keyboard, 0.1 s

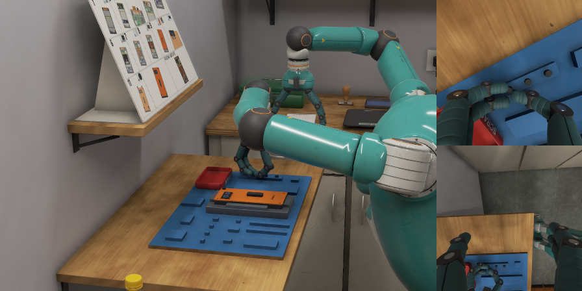R 217 572 2025, 0 100 1, 97 1 -24, 126, tips 0 -75 146, 12 74 147, -12 74 147. L 82 685 1864, -4 100 4, 72 6 -69, 1, tips 0 11 130, 12 -10 131, -12 -6 129. Base. Camera 1602, -1 30 95, 100 2 0

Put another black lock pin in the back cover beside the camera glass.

L> thumb 0 2 1 index 0 -2 1
